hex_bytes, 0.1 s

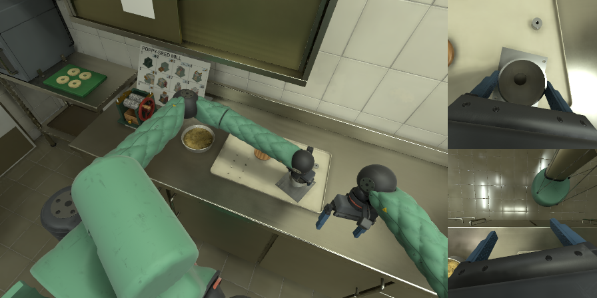R 387 730 275, -15 96 -25, -98 -11 16, 110. L 386 927 586, 28 92 27, 70 0 -71, 90. Base. Camera 999, 4 79 62, 100 -5 0

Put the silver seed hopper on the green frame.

80080080080080080000080080080080080080045B800800800
